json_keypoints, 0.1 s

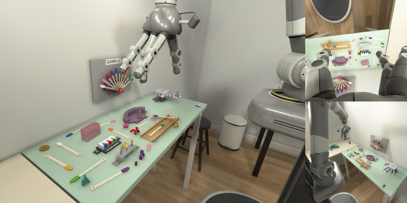R 382 389 324, 0 0 -100, 0 100 0, 140, tips 0 -89 176, 30 125 157, 0 74 183, -30 125 157. Camera 63 788 423, 61 -70 -37, -74 -67 6
{"arm": {"points": [382.1, 388.8, 443.6, 382.1, 308.8, 323.6, 382.1, 468.9, 323.6], "thumb": [0.0, -89.1, 176.4], "index": [30.3, 124.8, 156.9], "middle": [0.0, 74.4, 182.5], "ring": [-30.3, 124.8, 156.9]}}

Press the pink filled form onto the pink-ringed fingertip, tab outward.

{"arm": {"points": [382.1, 388.9, 443.6, 382.1, 336.4, 323.6, 382.1, 441.5, 323.6], "thumb": [0.0, -51.1, 185.4], "index": [30.3, 125.1, 157.0], "middle": [0.0, 50.4, 185.5], "ring": [-30.3, 125.1, 157.0]}}
